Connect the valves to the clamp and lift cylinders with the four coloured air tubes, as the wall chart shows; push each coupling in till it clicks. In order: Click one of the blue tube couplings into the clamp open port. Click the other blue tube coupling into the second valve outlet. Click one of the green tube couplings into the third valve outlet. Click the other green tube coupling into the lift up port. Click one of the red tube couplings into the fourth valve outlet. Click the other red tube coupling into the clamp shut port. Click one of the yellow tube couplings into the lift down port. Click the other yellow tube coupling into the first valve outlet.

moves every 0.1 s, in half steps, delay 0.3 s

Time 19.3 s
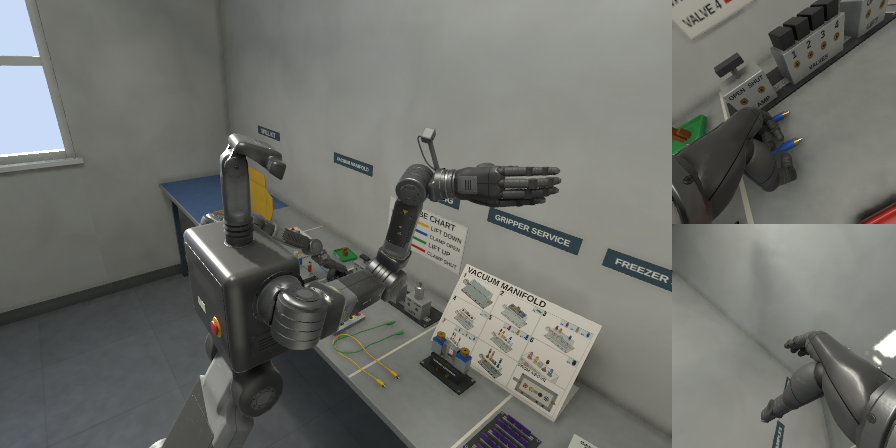C523 R591541427599490512509479403096t515488623i521606624m504606625r487607622l472604602e532627466 L507724598510597478409500458011t517472606i517435608m506456574r490460566l479461560e420638569

hold
hold
L501498497
hold
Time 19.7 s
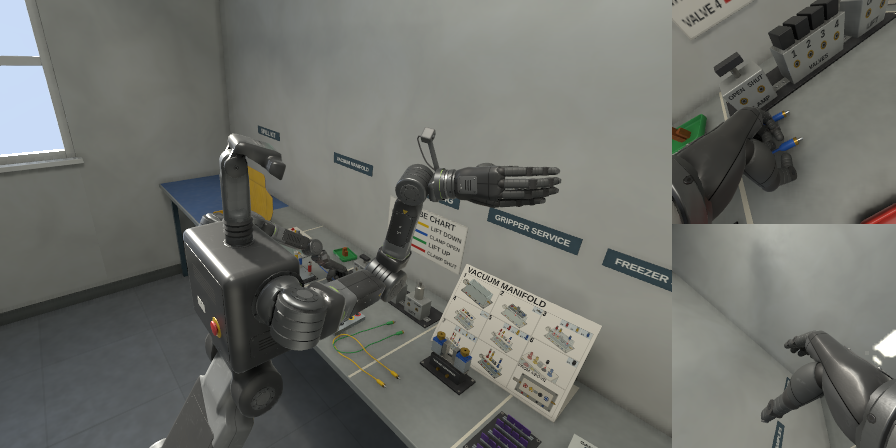C523 R591541427599489512509479403096t515488623i521606624m504606625r487607622l472604602e532627466 L507724598510597478409500458011t518472606i517435608m506456574r490460566l479461560e420639569

hold
Lt500499500i500501500
Lt500495500i500505500
hold
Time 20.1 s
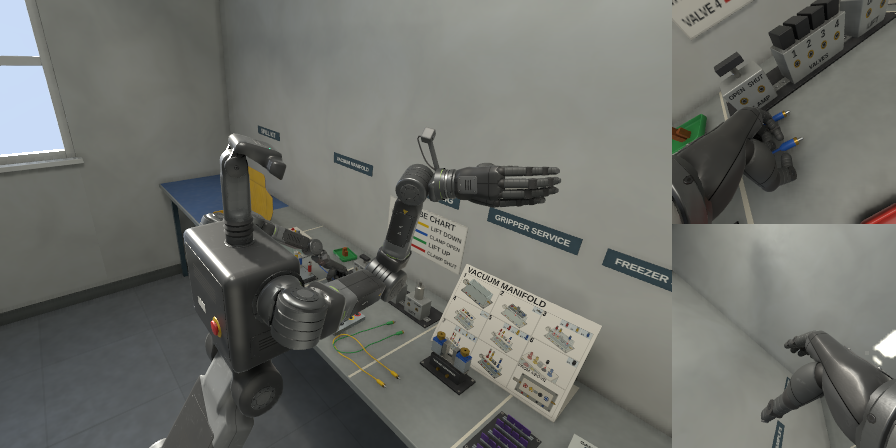C523 R591541427599490512509479403096t515488623i521606624m504606625r487607622l472604602e532627466 L507724599510597478409500458012t517472606i517434608m506456574r490460566l479461560e420638569

Li501505500
Li501505500
Li501505500
Lt500498500i500505500
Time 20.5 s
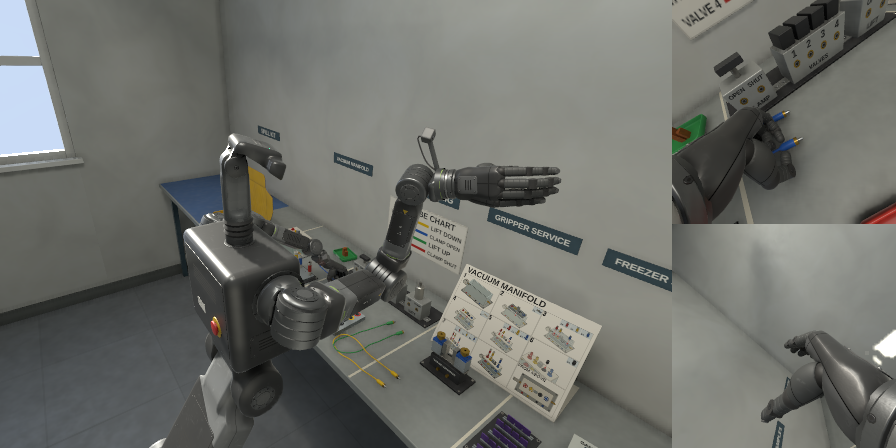C523 R591541427599490512509479403096t515488623i521606624m504606625r487607622l472604602e532627466 L507724598510597478409500458006t517468606i518438608m506456574r490460566l479461560e420639569

Lt500501500i500502499
Lt501488494i502511493m500500498r500500498l500500498
Lt503478486i505520485m500500497r500500497
Lt504477485i505520485m500500497l501500497
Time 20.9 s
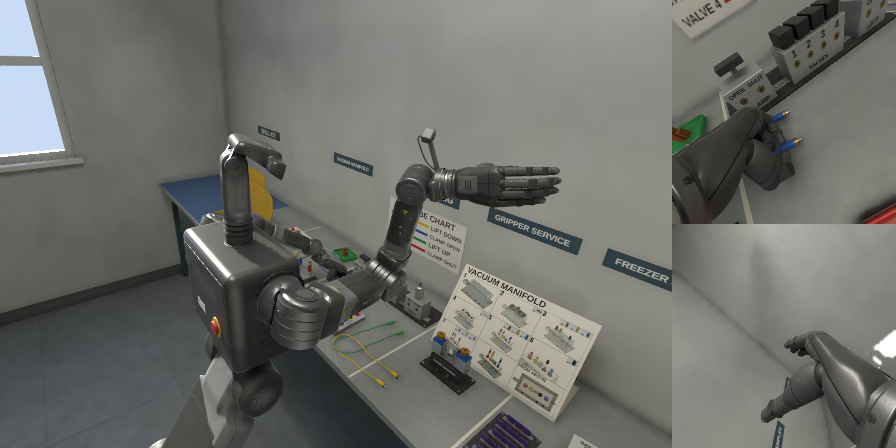C523 R591541427599490512509479403096t515488623i521606624m504606625r487607622l472604602e532627466 L507724598510597478409500458002t517467606i518443608m506456574r490460566l479461560e420639569

Lt503482490i504518489m500500497r500500497
Lt502486493i503514492m500500497r500500497l501499497
Lt501488494i502512494m500500497
Lm500500497r500500497l500500498
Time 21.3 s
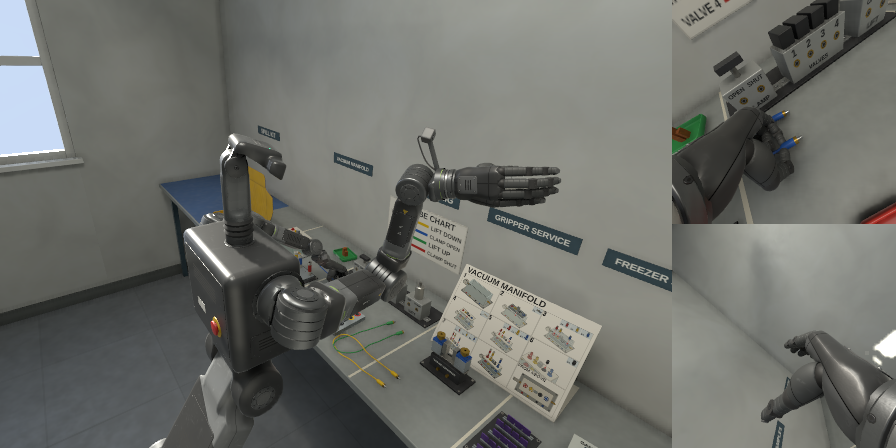C523 R591541427599490512509479403096t515488623i521606624m504606625r487607622l472604602e532627466 L507725598510597478409500458000t518464605i519444607m507456571r490460564l479461557e420639569

Li502512492m500500497l500500498
Lm500500497r499500497l500500498
L500494496
L500474496m500499497r500499498l500499498
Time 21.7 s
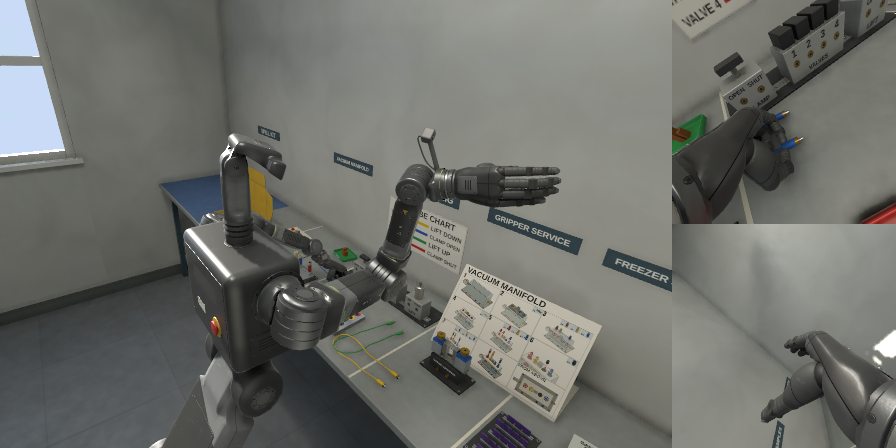C523 R591541427599490512509479403096t515488623i521606624m504606625r487607622l472604602e532627466 L507724598510597478409500458000t518464606i521444608m507456567r491460560l479460555e420639569

L499448498
L498416501
L497394499497502499500r499499499l500499499
L497380502495502498500t502487492i503514491e468438513
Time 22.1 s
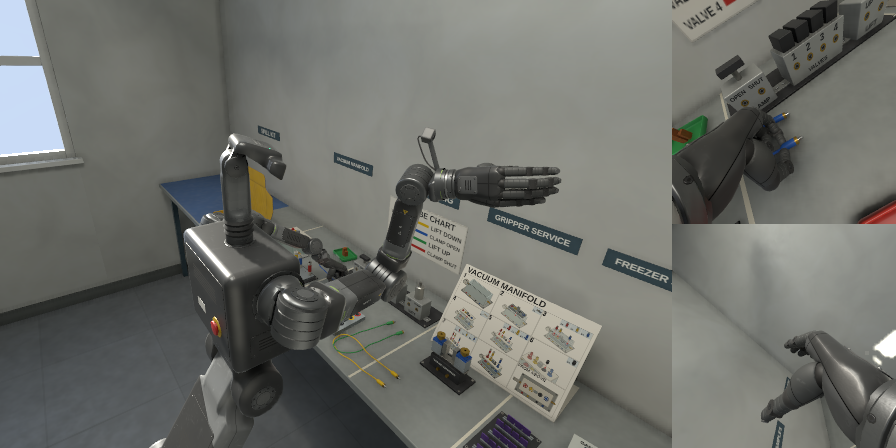C523 R591541427599490512509479403096t515488623i521606624m504606625r487607622l472604602e532627466 L507722598510597478409500458000t517464606i519444608m507456564r490459558l478459552e420637570

L496380505494500497500r499499499
L497378506494500497500t502484490i503516489r500498499
L497380506492500498500
L497380506492500498500t502488493i503512492m500499499
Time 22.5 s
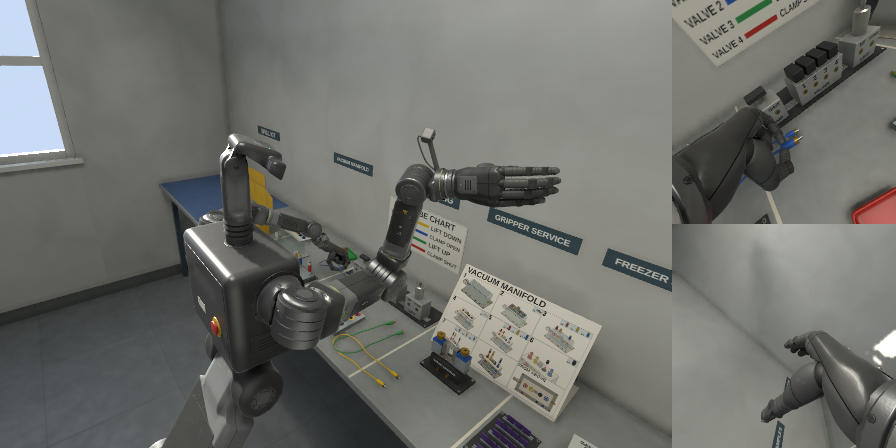C523 R591541427599489512509479403096t515488623i521606624m504606625r487607622l472604602e532627466 L507701599511596476409500459000t518464606i519444607m507455563r490458556l478458551e414627573

L497382506492500498500i502512493e484460500
L495380507494500497500e489460501
L496382505493498495500e488464500
L495384503493492495500e489466501
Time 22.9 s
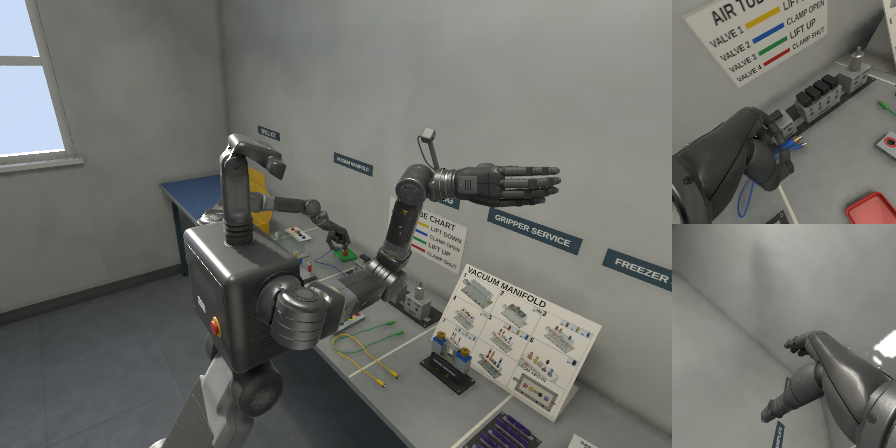C523 R591541427599490512509479403096t515488623i521606624m504606625r487607622l472604602e533627466 L506678601513595471409500459000t518464606i519444607m507455562r490457556l478458551e408618574

L495380503493488495500
L495380503493484495500
L497380502492480493500
L496380500491474492500
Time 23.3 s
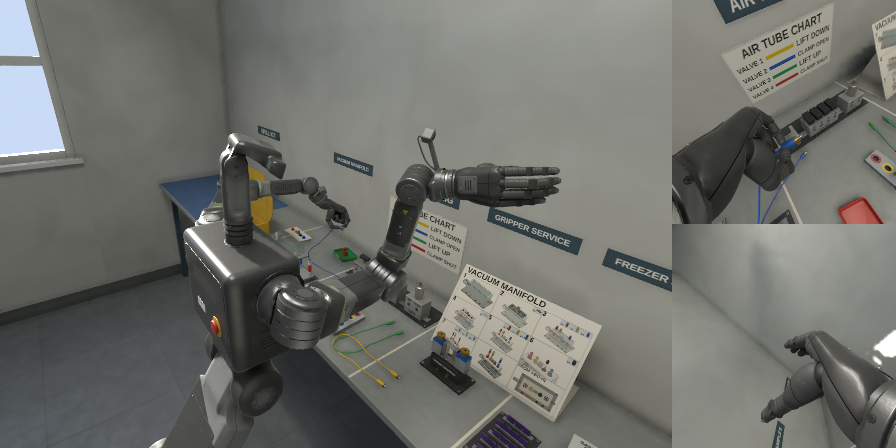C523 R591541427599490512509479403096t515488623i521606624m504606625r487607622l472604602e532627466 L505654602517593467410501455000t518464606i519444608m507454562r490457556l478458551e405610574

L496382500491472492500e487460493
L496382500492472493500e494460494
L496382498492472493500e499462494
L496380498491470492500e504464495
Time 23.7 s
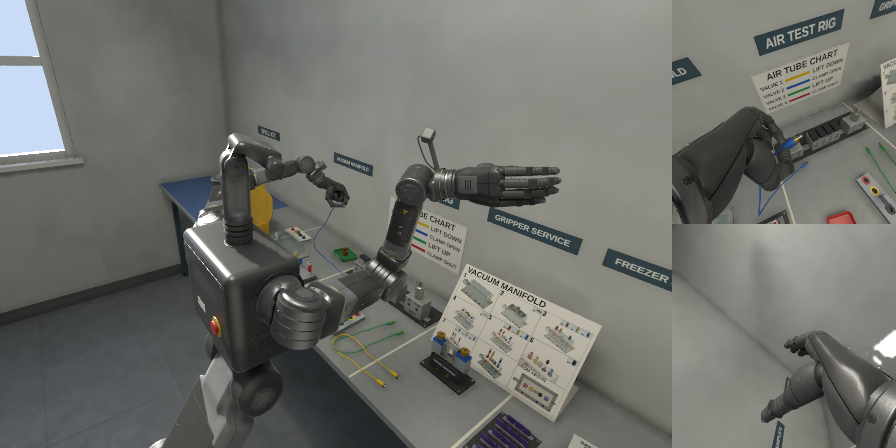C523 R591541427599490512509479403096t515488623i521606624m504606625r487607622l472604602e533627466 L505631603527590465419502442000t518464606i519444608m507454562r490457556l478458551e403604573

L496380498492470491500e506464494
L496380498492472491500e512456493
L497384495493472492500
L504384486492470491500
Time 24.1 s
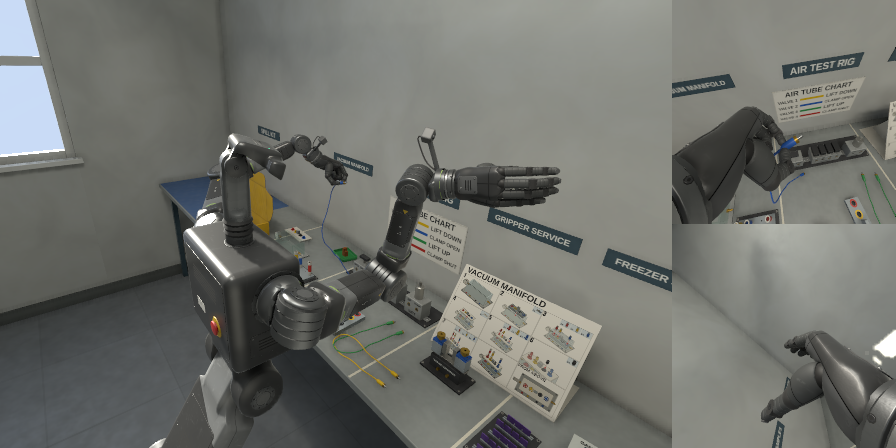C523 R591541427599490512509479403096t515488623i521606624m504606625r487607622l472604602e533627466 L504607604539586466432502427000t518464606i519444608m507454562r490457556l478458551e402596572

L511388471492468491500
L523396451492466491500
L532408431494466490500
L542424416496468489500e523448480
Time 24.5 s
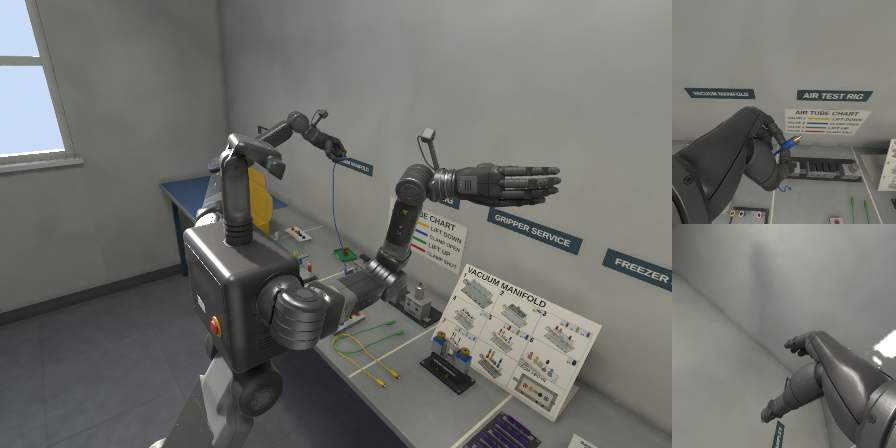C523 R591541427599490512509479403096t515488623i521606624m504606625r487607622l472604602e533627466 L505584603551581471448501414000t518464606i519444608m507454562r490457556l478458551e404588570

L545436408496470489500e527448478
L543450414497474490500e528452477
L539458423497478490500
L530466439498482492500
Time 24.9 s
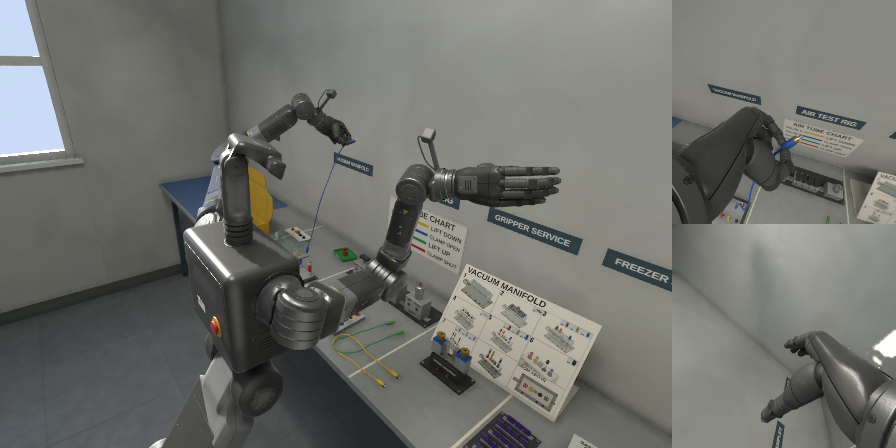C523 R591541427599490512509479403096t515488623i521606624m504606625r487607622l472604602e533627466 L512567590562576481469501405000t518464606i519444608m507454562r490457556l478458551e409578567

L521474456499488494500t500488493i503512492m500501501
L511486475
L502494487499498498500
hold
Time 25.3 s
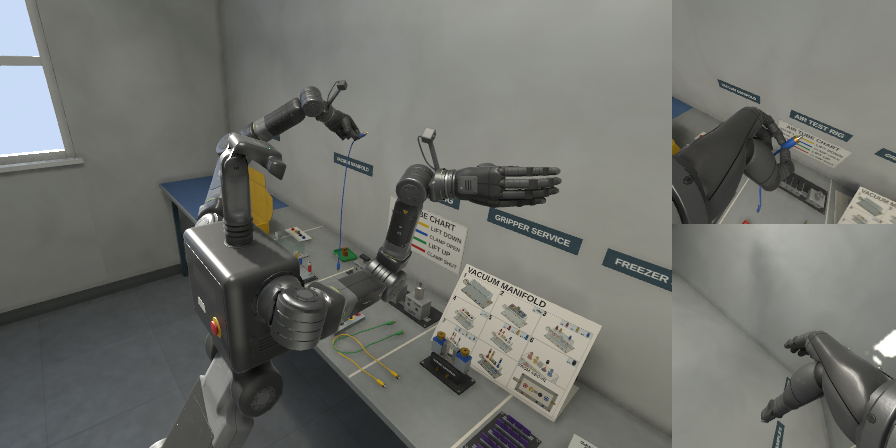C523 R591541427599490512509479403096t515488623i521606624m504606625r487607622l472604602e532627466 L520559576569572489484501401000t518464606i519444608m507454562r490457556l478458551e415569562

hold
hold
hold
hold
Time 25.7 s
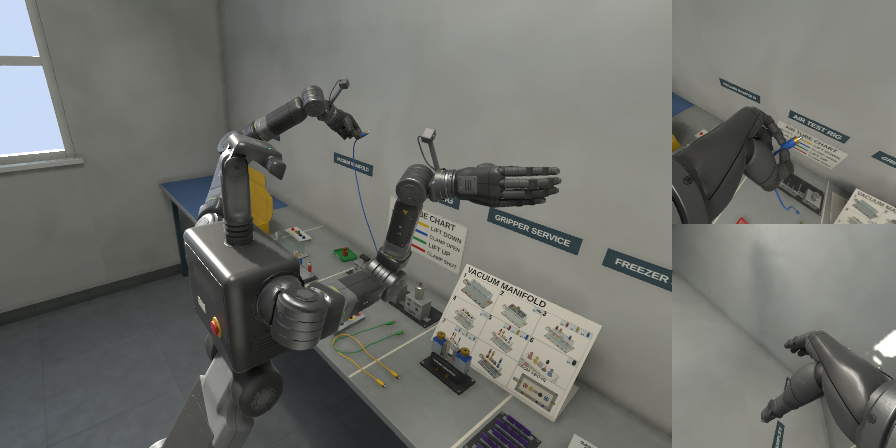C523 R591541427599490512509479403096t515488623i521606624m504606625r487607622l472604602e532627466 L521558575570571490486501401000t517464606i519444607m507455563r490457556l478458551e417567561

hold
hold
hold
hold
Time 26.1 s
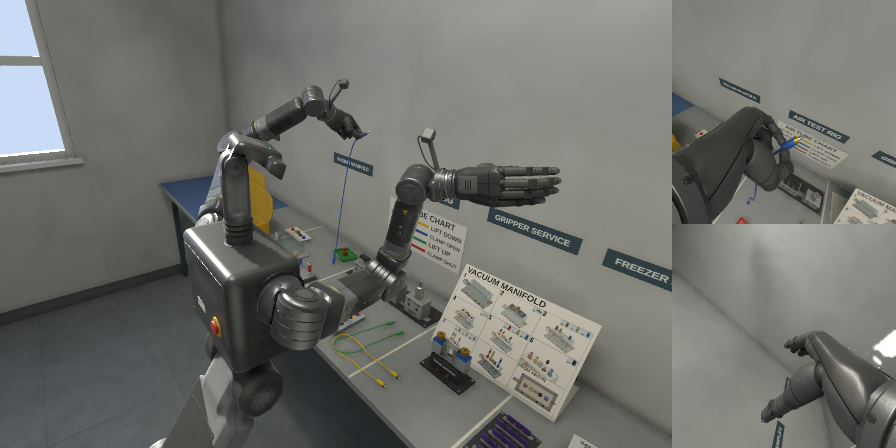C523 R591541427599490512509479403096t515488623i521606624m504606625r487607622l472604602e532627466 L521558575570571490485501401000t517464606i519444607m507455563r490457556l478458551e417567561

hold
hold
hold
hold
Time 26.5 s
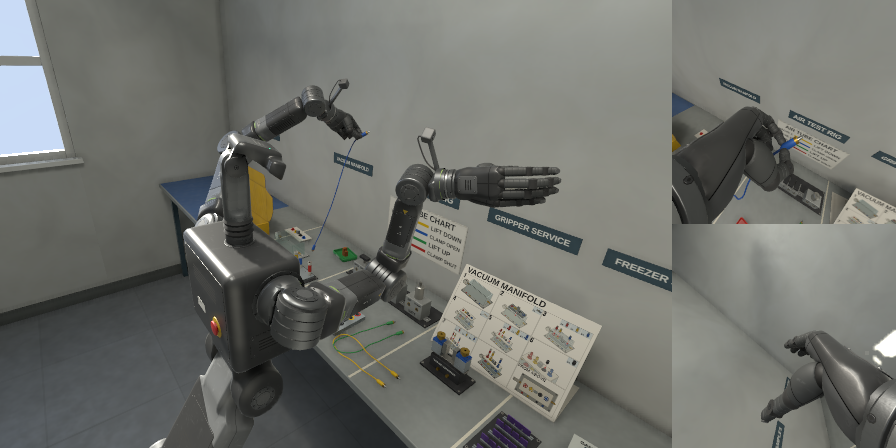C523 R591541427599490512509479403096t515488623i521606624m504606625r487607622l472604602e532627466 L521558575570571490485500401000t517464606i519444607m507455563r490457556l478458551e417567561

hold
hold
hold
hold
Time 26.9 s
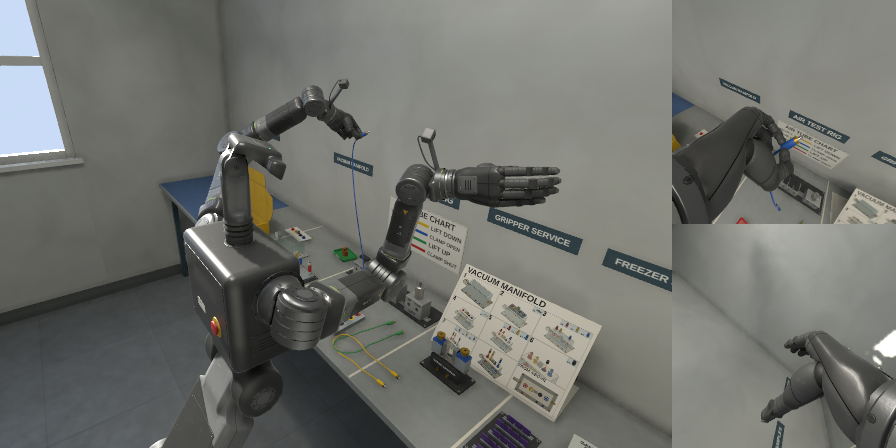C523 R591541427599490512509479403096t515488623i521606624m504606625r487607622l472604602e532627466 L521558575570571490485500401000t517464606i519444607m507455563r490457556l478458551e417567561

hold
hold
hold
hold
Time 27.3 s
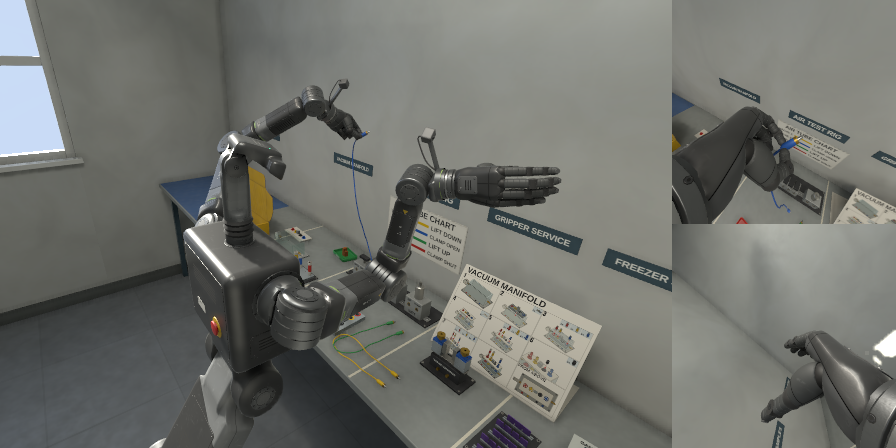C523 R591541427599490512509479403096t515488623i521606624m504606625r487607622l472604602e532627466 L521558575570571490485500401000t517464606i519444607m507455563r490457556l478458551e417567561

hold
hold
hold
hold
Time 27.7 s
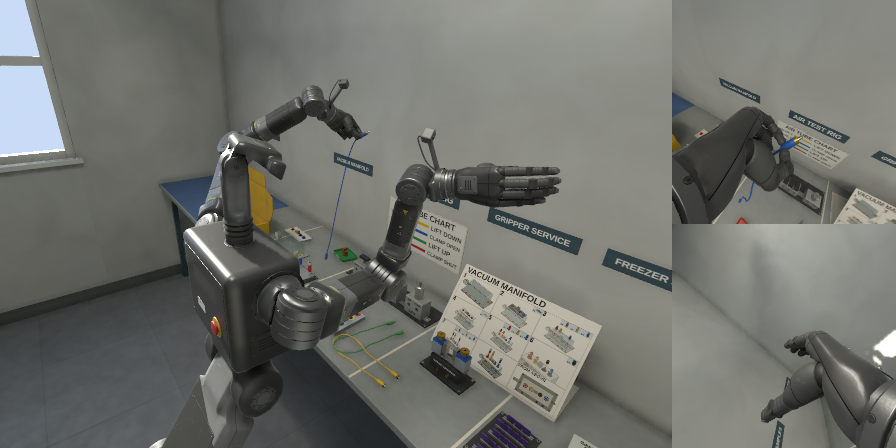C523 R591541427599490512509479403096t515488623i521606624m504606625r487607622l472604602e532627466 L521558575570571490485500401000t517464606i519444607m507455563r490457556l478458551e417567561

hold
hold
hold
hold
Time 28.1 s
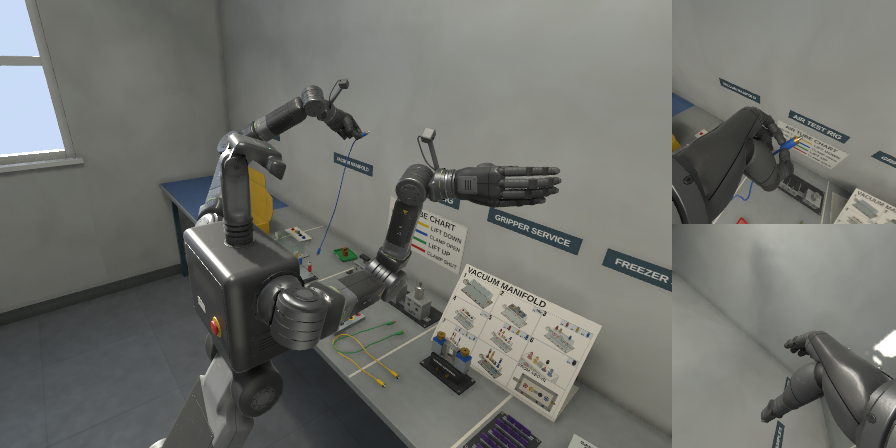C523 R591541427599490512509479403096t515488623i521606624m504606625r487607622l472604602e532627466 L521558575570571490485500401000t517464606i519444607m507455563r490457556l478458551e417567561

hold
hold
hold
hold
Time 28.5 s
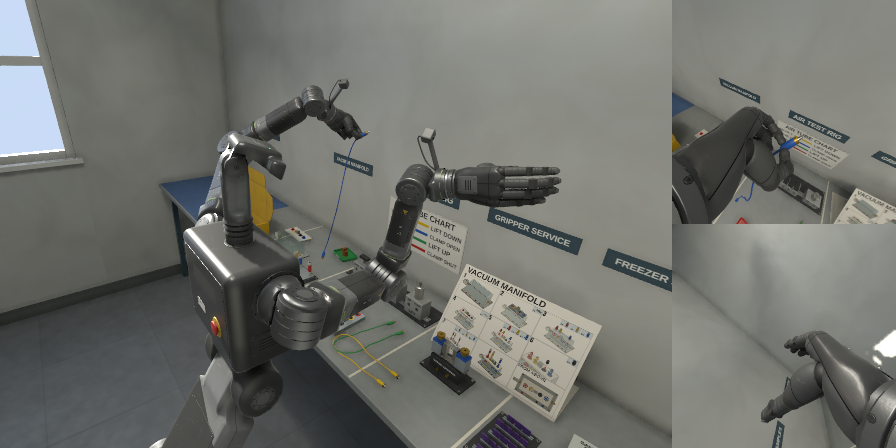C523 R591541427599490512509479403096t515488623i521606624m504606625r487607622l472604602e532627466 L521558575570571490485500401000t517464606i519444607m507455563r490457556l478458551e417567561

B503495500
B509483499
B516468498
L518498487 B521458497
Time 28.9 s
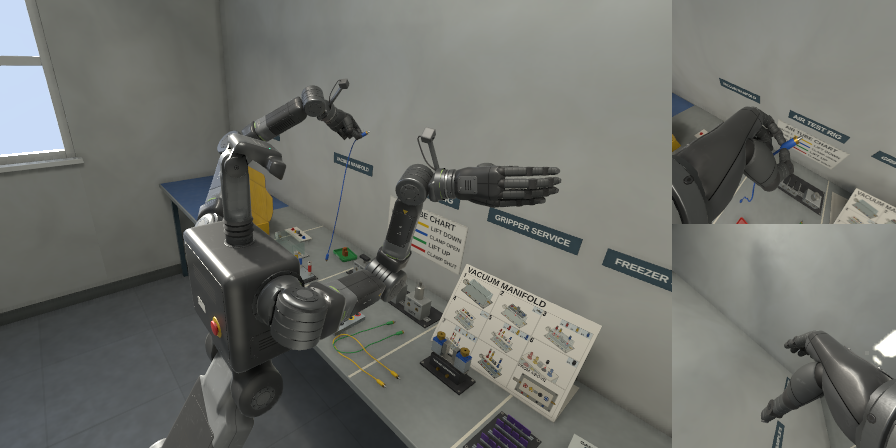C523 R591541427599490512509479403096t515488623i521606624m504606625r487607622l472604602e532627466 L521558575570571490485500401000t517464606i519444607m507455563r490457556l478458551e417567561

B523454497
B522457497
L491500508500498500500 B517466498
B509482499
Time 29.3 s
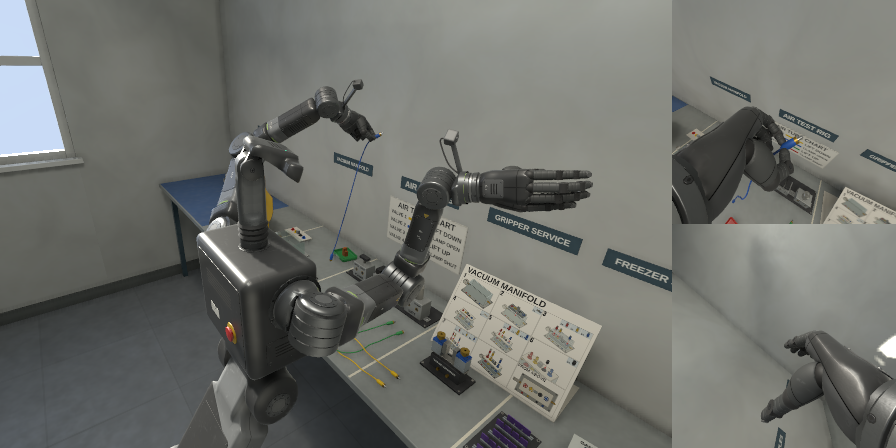C523 R605541419599490511509479403096t515488623i521606624m504606625r487607622l472604602e545627459 L535558567570571490485501401000t517464606i519444607m507455563r490457556l478458551e430567555

hold
hold
hold
hold
